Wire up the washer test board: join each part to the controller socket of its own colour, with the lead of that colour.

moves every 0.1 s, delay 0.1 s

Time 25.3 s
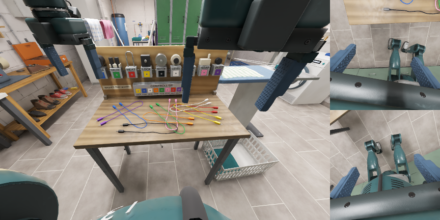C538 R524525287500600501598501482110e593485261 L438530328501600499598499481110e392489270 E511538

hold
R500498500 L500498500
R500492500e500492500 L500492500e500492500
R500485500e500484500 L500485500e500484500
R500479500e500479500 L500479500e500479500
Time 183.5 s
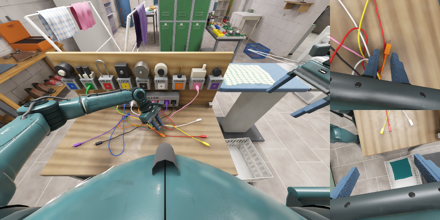C549 R600566317456590500500500600110e634534245 L494628328543587474449499414023e410563299 E500549

L499510497500510501500
L499507499500506500500
L500504500500503500500
hold
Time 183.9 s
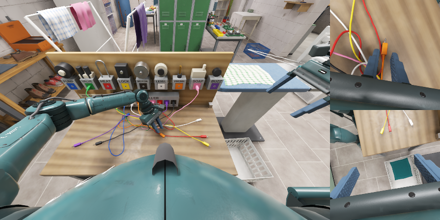C549 R600566317456590500500500600110e634534245 L493632326539586468438499421023e413565300 E500549

hold
hold
L501502499502499502477
L503505497504498504500
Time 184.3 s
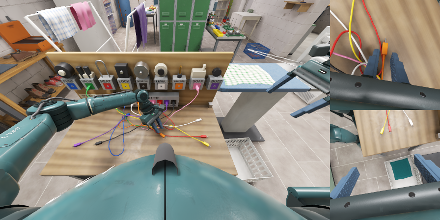C549 R600566317456590500500500600110e634534245 L493632326538587469438499421023e414565300 E500549

L505509496506498507500
L506512495507497509500
L505510496506497507500
L503507497505498505519
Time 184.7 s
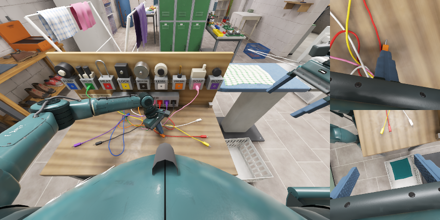C549 R600566317456590500500500600110e634534245 L496636324530593478441500419000e415564301 E500549

L502504498
L501501500501500501500
hold
hold
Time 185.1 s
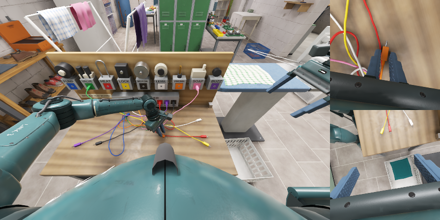C549 R600566317456590500500500600110e634534245 L496638324526595482442501419019e417564302 E500549

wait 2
L500503500
L500507500
L500509500
L500509500
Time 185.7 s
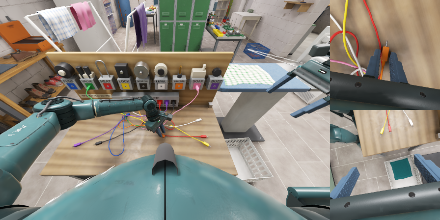C549 R600566317456590500500500600110e634534245 L496639324526595482442501419019e417565302 E500549

L500508499
L500507500
hold
L500502500
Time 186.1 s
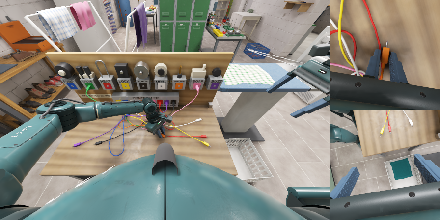C549 R600566317456590500500500600110e634534245 L496643324526595482442501419019e418566301 E500549

L500500500500500500481
L500500500
hold
hold
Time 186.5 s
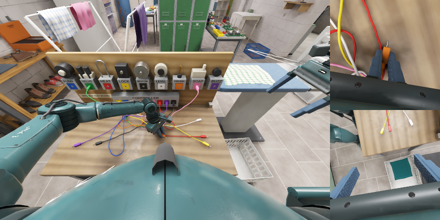C549 R600566317456590500500500600110e634534245 L496643324527595482442501419013e418567301 E500549

hold
hold
L500496500
L500490500499499500500
L500482500499498499500e494489502
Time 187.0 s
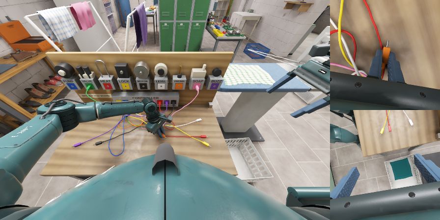C549 R600566317456590500500500600110e634534245 L496642324526595482442500419012e418566301 E500549

L500476500499497498500e491487502
L501473501498495498500e491488501
L503472503498492498500
L504477505499489498500
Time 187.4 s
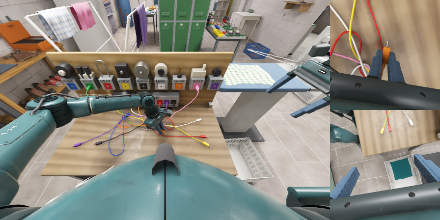C549 R600566317456590500500500600110e634534245 L497631325530594482448500415012e415562302 E500549

L505483507499486499500
L507486509500484499500
L507488510500482499500
L507489510500482500500
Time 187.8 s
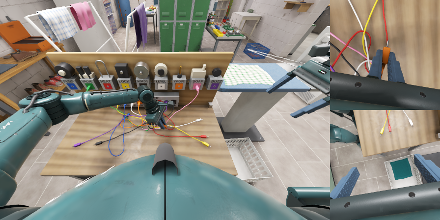C549 R600566317456590500500500600110e634534245 L499624328535593488468500405012e413559302 E500549

L507489510500482500500
L508489510500482499500
L508490510500482499500e503492504
L507490510500483500500e504492504
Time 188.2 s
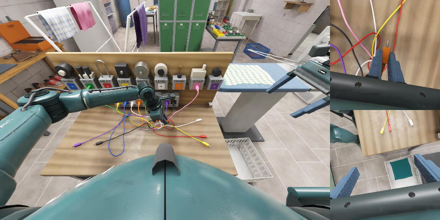C549 R600566317456590500500500600110e634534245 L502619332538593498495500400012e413557303 E500549

L507489510500483500500
L507489510500482500500
L507489510500481500500
L507489510500482500500
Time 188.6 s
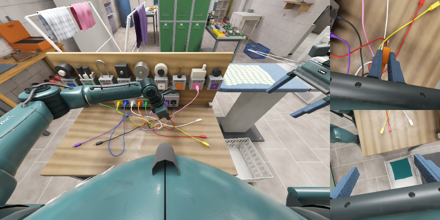C549 R600566317456590500500500600110e634534245 L505615337536593508522500402012e415555304 E500549

L508489510500482500500
L508490510500482500500
L507490510501482499500
L507489510501482499500
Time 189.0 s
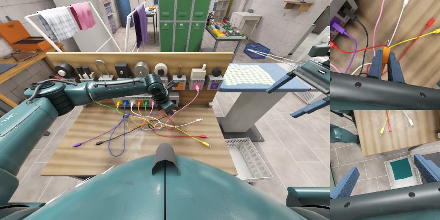C549 R600566317456590500500500600110e634534245 L509610341533593518548500412012e419553306 E500549

L507488510500482500500
L507489510500482500500e514491506
L507490510500482500500
L507489510500482500500
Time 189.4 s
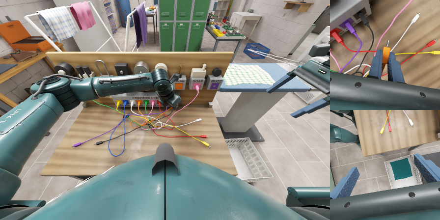C549 R600566317456590500500500600110e634534245 L512605346527592527570501429012e424550308 E500549

L507489509500482500500
L507489510501482500500
L507489510500482499500
L507489510500482499500
